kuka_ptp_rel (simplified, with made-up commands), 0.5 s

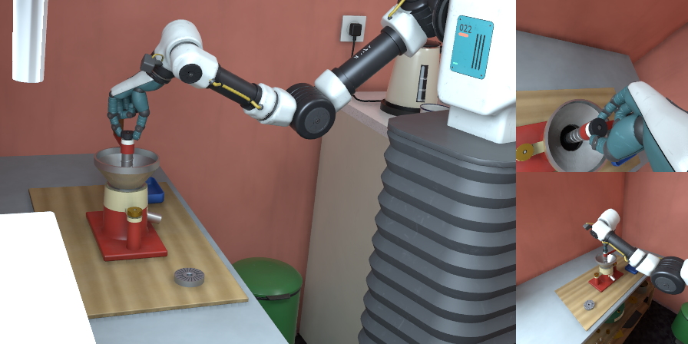R joints 41 13 76 -17 -92 45, 584 -414 241, 0 0 -100, 57 -82 0, 11, tips 14 28 124, 15 64 124, 6 44 66, -10 41 58, -21 40 53. Torso joints 412. Base. Camera 1273 969 714, -56 -76 -33, -82 57 8

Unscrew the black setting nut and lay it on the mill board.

PTP_REL {A1 -4.73, A2 11.35, A3 8.44, A4 33.74, A5 6.55, A6 -34.26}
GRIP(0.0)
SET_middle({middle_x 0.1, middle_y 1.1, middle_z -3.2})
SET_ring({ring_x -0.9, ring_y 0.9, ring_z -1.2})
SET_little({little_x -0.4, little_y 1.3, little_z -1.9})
